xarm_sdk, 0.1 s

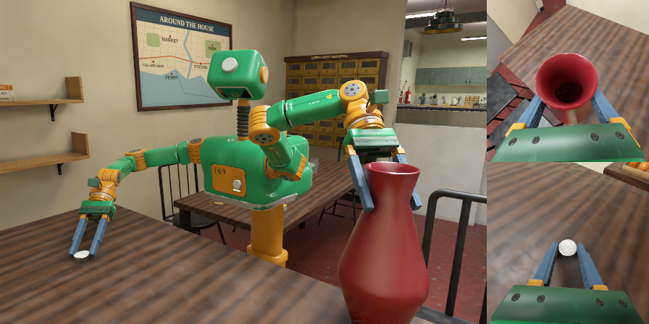R 521 -139 20, 65 47 -60, 59 -81 0, 38. L 331 510 234, 52 49 -70, 69 -73 0, 68. Camera 871 628 414, -77 -59 -22, -61 79 0
right.set_servo_cartesian([520.6, -139.4, 19.9, 179.8, -52.8, 36.0])
right.set_gripper_position(403)
left.set_servo_cartesian([330.8, 509.5, 234.2, 179.9, -45.8, 43.5])
left.set_gripper_position(722)

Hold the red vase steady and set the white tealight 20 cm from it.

right.set_servo_cartesian([521.4, -139.4, 19.1, 179.9, -52.8, 36.0])
right.set_gripper_position(361)
left.set_servo_cartesian([331.1, 509.6, 234.1, 180.1, -45.8, 43.4])
left.set_gripper_position(682)
